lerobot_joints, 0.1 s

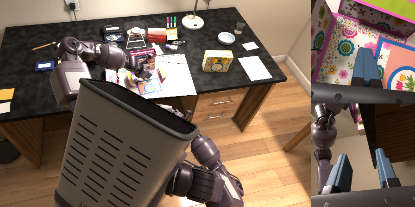R joints 68 38 -43 116 -98 19 48, 614 95 754, 17 99 0, 0 0 -100, 40. L joints -28 126 50 106 -97 19 21, 777 317 772, 53 -34 -78, -54 -84 0, 0. Torso joints 26. Camera -81 -234 1843, 52 30 -80, 54 -84 4
{"right_j1.pos": 68.2, "right_j2.pos": 38.3, "right_j3.pos": -42.9, "right_j4.pos": 115.5, "right_j5.pos": -97.7, "right_j6.pos": 18.9, "right_j7.pos": 48.1, "right_grip.pos": 43, "left_j1.pos": -27.8, "left_j2.pos": 125.9, "left_j3.pos": 49.7, "left_j4.pos": 105.5, "left_j5.pos": -96.6, "left_j6.pos": 18.6, "left_j7.pos": 20.5, "left_grip.pos": 0, "t1.pos": 26.5}

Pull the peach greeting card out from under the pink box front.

{"right_j1.pos": 68.3, "right_j2.pos": 38.3, "right_j3.pos": -42.9, "right_j4.pos": 115.5, "right_j5.pos": -97.8, "right_j6.pos": 19.0, "right_j7.pos": 48.3, "right_grip.pos": 43, "left_j1.pos": -27.9, "left_j2.pos": 126.0, "left_j3.pos": 49.6, "left_j4.pos": 105.5, "left_j5.pos": -96.3, "left_j6.pos": 18.6, "left_j7.pos": 20.4, "left_grip.pos": 0, "t1.pos": 26.0}
